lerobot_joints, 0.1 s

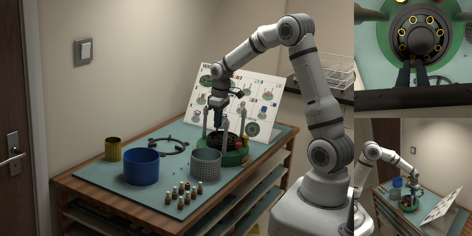R joints 18 24 105 -1 50 157, 544 -155 136, 0 -1 -100, -11 99 -1, 11. Torso joints 508. Base. Camera -226 1359 815, 50 -79 -36, -83 -55 5
{"j1.pos": 17.6, "j2.pos": 24.4, "j3.pos": 105.4, "j4.pos": -0.7, "j5.pos": 50.1, "j6.pos": 156.8, "grip.pos": 10, "t1.pos": 508.0, "forward.pos": 0.0, "left.pos": 0.0, "turn_left.pos": 0.0}

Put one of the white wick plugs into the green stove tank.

{"j1.pos": 17.6, "j2.pos": 25.0, "j3.pos": 105.6, "j4.pos": -0.7, "j5.pos": 49.4, "j6.pos": 156.7, "grip.pos": 6, "t1.pos": 507.8, "forward.pos": 0.0, "left.pos": 0.0, "turn_left.pos": 0.0}
